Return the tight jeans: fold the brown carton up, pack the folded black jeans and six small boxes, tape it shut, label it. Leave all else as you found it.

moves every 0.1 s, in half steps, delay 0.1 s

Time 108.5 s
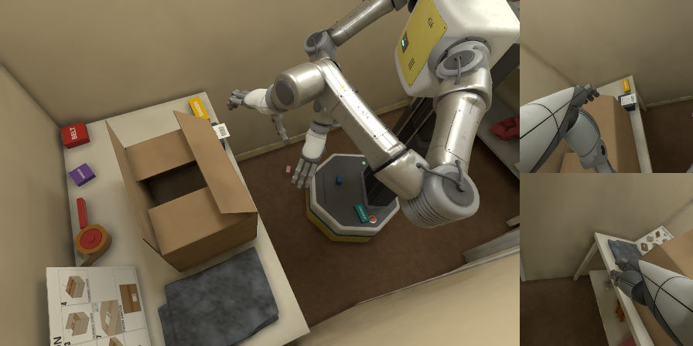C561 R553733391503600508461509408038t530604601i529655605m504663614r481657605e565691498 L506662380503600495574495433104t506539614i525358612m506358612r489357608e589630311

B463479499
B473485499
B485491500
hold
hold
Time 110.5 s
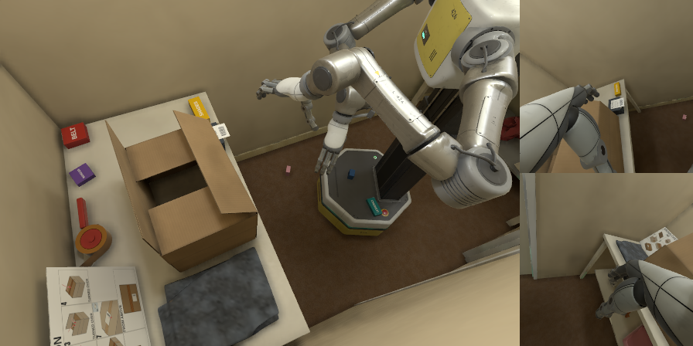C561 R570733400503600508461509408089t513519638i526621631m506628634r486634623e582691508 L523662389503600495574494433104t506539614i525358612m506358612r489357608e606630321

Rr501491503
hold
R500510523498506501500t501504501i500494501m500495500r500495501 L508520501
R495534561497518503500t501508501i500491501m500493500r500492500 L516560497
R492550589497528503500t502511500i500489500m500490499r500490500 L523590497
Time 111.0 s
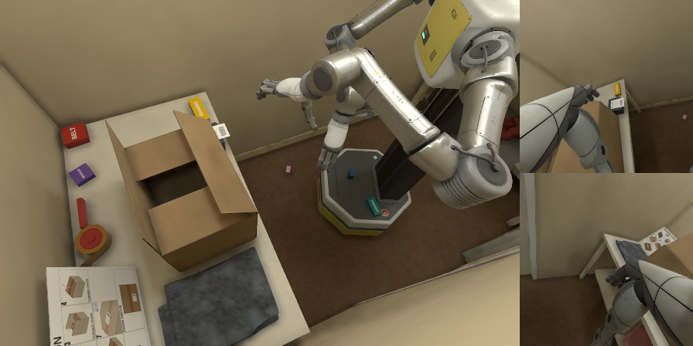C561 R570734402503600508459508409103t509491633i525611635m506612636r489613631e583692509 L523664389503600495574494433104t506539614i525358612m506358612r489357608e607630321

R491556597497530503500t502510500i500490500m500489500r500490500 L527598499
R491556597497530503500t501509500i500490500m500489500r500490500 L529598497501498502500
R490558596497530503500t501504500i500496500m500495500r500495500 L529600497501496502500
R490556596500528503500t501504500i500496500m500495500r500495500e548534575 L530600499501496502500
R492556594500528503500t500500499i500501500m501500500r500496500e551528572 L528600500501494502500
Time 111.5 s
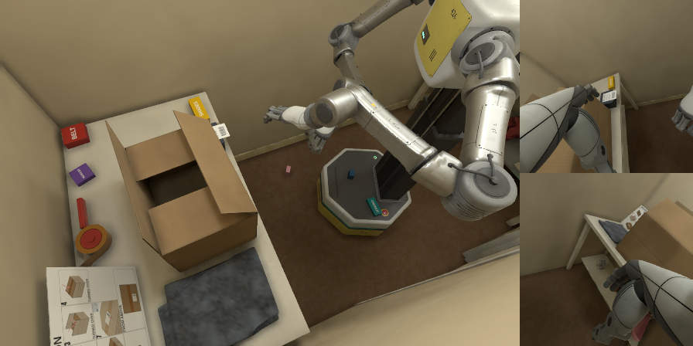C561 R567748426502600503436504423073t511506634i525595636m506597635r489597631e595705532 L530690388503600496575495434104t506539614i525358612m506358612r489357608e615640317

R492556594497530503500t500509500i500495500m500496500e555528568 L528598503501494502500
R490558596497530503500t500501500i500500499m500499500r500499500e560528565 L529598504501492502500
R492558594500530503500t500506500i500498500m500498500e561524556 L529598504501492502500
R493558593501530502500t500498500i500501500m500499500e562520550 L528598503501492504500
R493558593500530503500e561516546 L530600502501492504500
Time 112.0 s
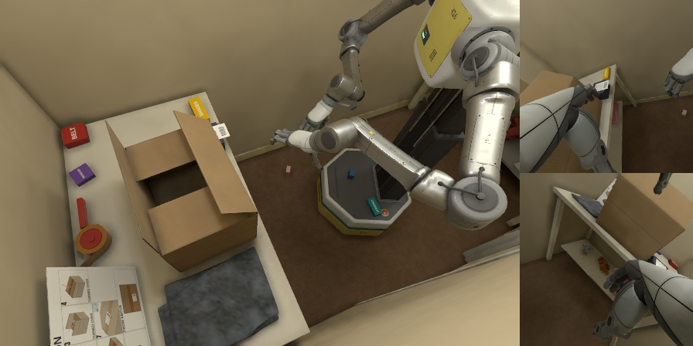C561 R564764451501600501418501443066t512511634i525593635m506594635r489594631e610713550 L537717388503600498579497439104t506539614i525358612m506358612r489357608e622654317

R493558593500532503500e558514543 L530600502501492502500
R493558593500532503500 L528598503501492502500
R493558593500530500500 L529598504503494503500
R493560593500530500500 L524576504500494503500
R495558592501532502500e550508521 L513536503
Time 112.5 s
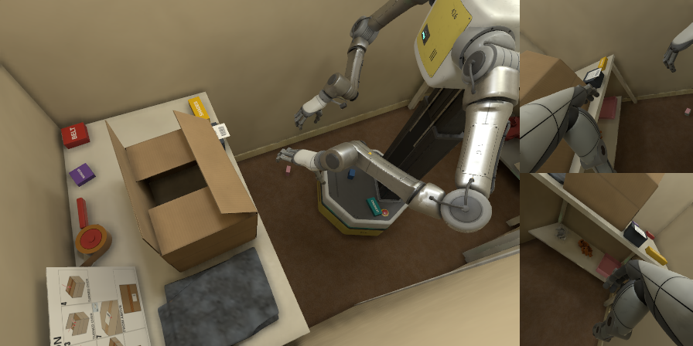C561 R562780476501600500405500469067t512510634i525593636m506593635r489594631e627716562 L544744388501600500583500445104t506539614i525358612m506358612r489357608e631674321

R495558592501532502500e545506517
R495560592501532502500e541506513
R495560592501532502500e539506507
R495558592501532502500e534506503
R495558592498532501500r500499500
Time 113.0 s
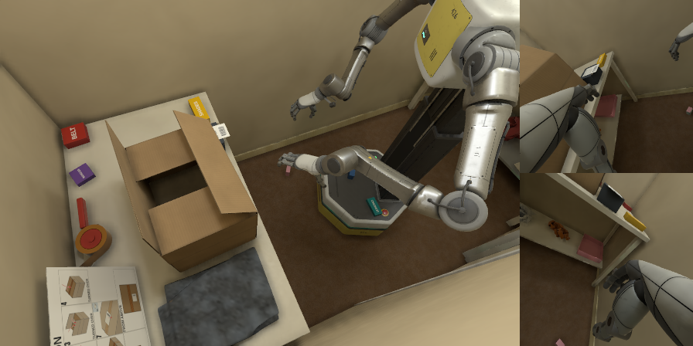C561 R560796500500600500400500498067t512510634i525593636m506593635r489594631e639718566 L545749388500600500584500446104t506539614i525358612m506358612r489357608e633678322

R495558592500532500500
R497546572501524502500
R499522534
hold
hold
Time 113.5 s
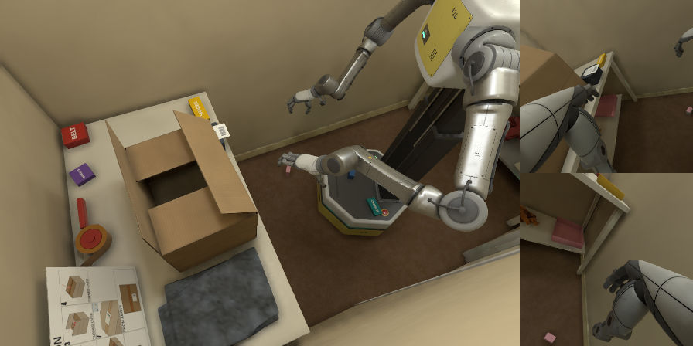C561 R559809519500600500402500520067t512509634i525593636m506593635r489593631e645720565 L545749389500600499584500446104t506539614i525358612m506358612r489357608e633678322

hold
hold
R500498500
R499498498 L500498500
hold
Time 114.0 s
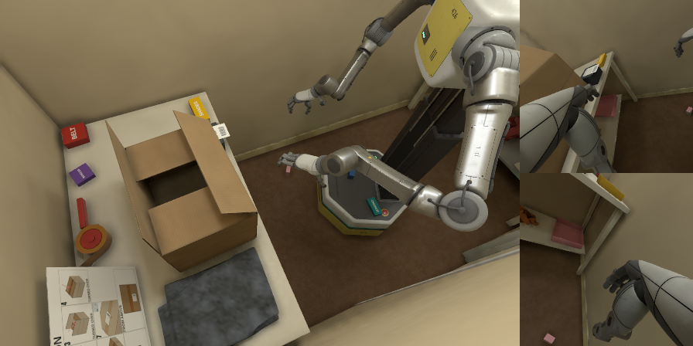C561 R558808519500600500402500520067t512509634i525593636m506593635r489593631e645720565 L545749389500600500584500446104t506539614i525358612m506358612r489357608e633678322

hold
hold
R503500500 L504498502
R503506500e493504501 L504504502e497504500
R501512502e493512501 L501510502e497512500
R501518502e496520501 L501518502e497520500
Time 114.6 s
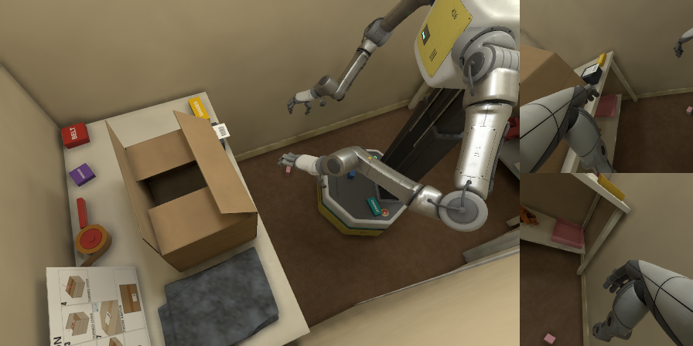C561 R558810519500600500402500520067t512509634i525593636m506593635r489593631e644720565 L545750388500600499584500446104t506539614i525358612m506358612r489357608e633678322

R500524500e499528498 L501522502e497526500
R501530502e499534498 L501528502e497532500
R501536502e499538498 L501536502e498538501
R503542500e497540497 L503542500e498544501
R503548500e498544494 L503548500e500546503
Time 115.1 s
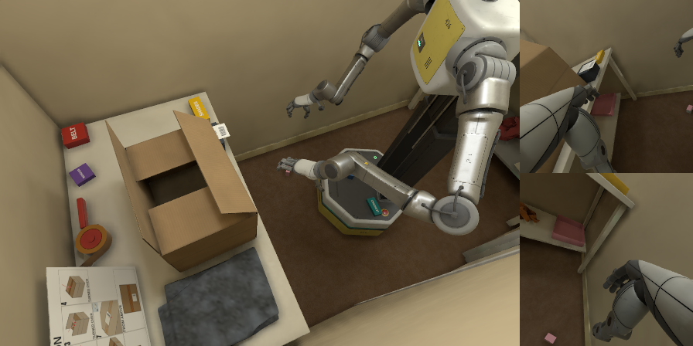C561 R558818519500600500402500520067t512509634i525593636m506593635r489593631e644728565 L545758388500600500584500446104t506539614i525358612m506358612r489357608e633685322

R501548502e498544494 L501546502e500546503
R501544502e496542495 L503544503e500546503
R501540502e496540498 L501538502e498542501
R501538502e499540498 L501538502e497540500
R501538502e499542498 L501538502e497540500
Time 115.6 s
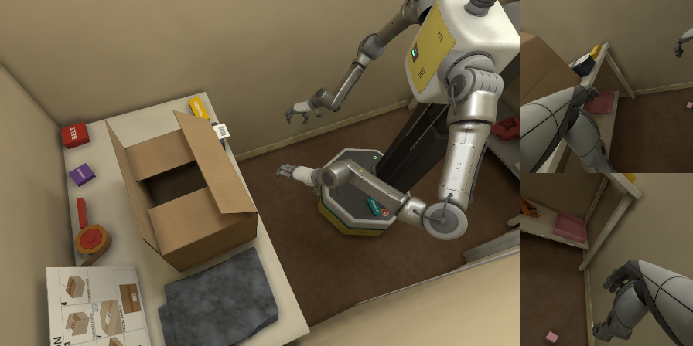C561 R558830519500600500402500520067t512509634i525593636m506593635r489593631e644739564 L545770388500600500584500446104t506539614i525358612m506358612r489357608e633697322

R500540500e499542498 L501540502e498542501
R500538500e497540500 L501536502e500540500
R501536502e498540501 L503534500e499540498
R501538502e498542501 L503538500e500540500
R501542502e499542498 L501542502e498544501
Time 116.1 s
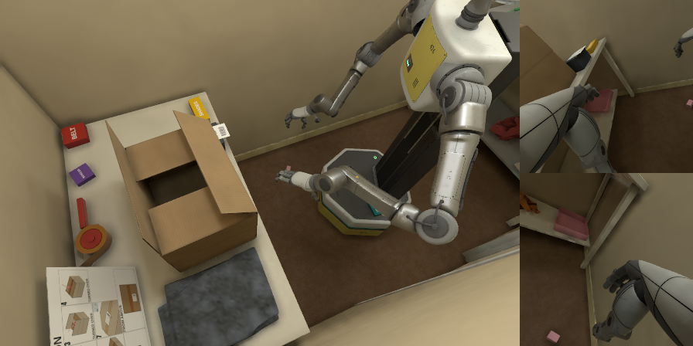C561 R558841519500600500402500520067t512509634i525593636m506593635r489593631e644750564 L545781388500600500584500446104t506539614i525358612m506358612r489357608e633708322

R501542502e497542497 L501540502e498542501
R503540500e499542498 L501538502e498540501
R503538500e497540500 L501536502e497540500
R501538502e497540500 L501536502e498540501
R501538502e497540500 L501538502e500540500
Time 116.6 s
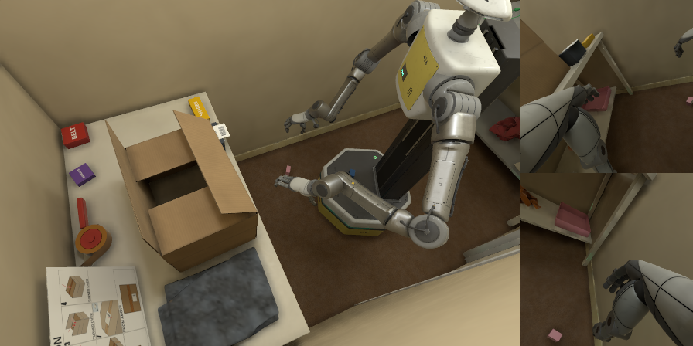C561 R558852519500600500402500520067t512509634i525593636m506593635r489593631e644761564 L545792388500600500584500446104t506539614i525358612m506358612r489357608e633719322

R500538500e499542498 L504538502e500540500
R500538500e497542500 L503538500e500542500
R501542502e499542498 L501542502e498544501
R501542502e499542498 L501542502e498544501
R503540500e499542498 L501538502e497540500
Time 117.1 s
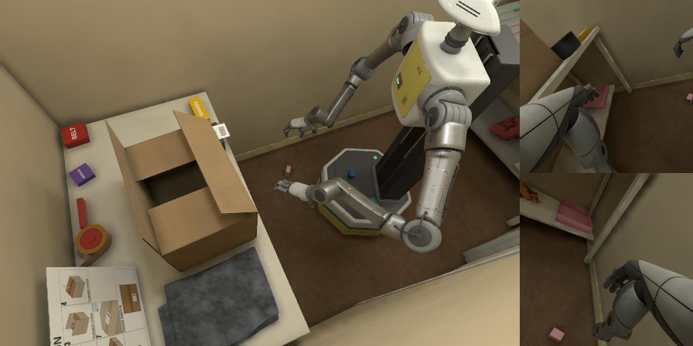C561 R558864519500600500402500520067t512509634i525593636m506593635r489593631e644772564 L545804388500600500584500446104t506539614i525358612m506358612r489357608e633730322

R500538500e497542500 L501536502e497540500
R501540502e499542498 L501540502e498542501
R501540502e499542498 L501540502e498542501
R503538500e497540500 L501538502e500540500
R500536500e497540500 L501536502e500540500
